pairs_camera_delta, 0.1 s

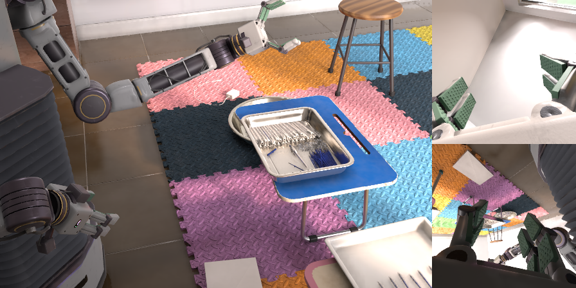R -250 142 1041, 26 19 95, -74 -59 32, 64. L 208 -345 1413, 85 -34 -39, 33 94 -9, 112. Camera 1252, -3 -83 -56

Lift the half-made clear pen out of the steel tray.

R: position x=+6 y=+2 z=+4 rotation rx=-4.2 ry=-1.1 rz=-8.9 | L: position x=+35 y=+33 z=+6 rotation rx=-9.3 ry=-2.8 rz=+9.2
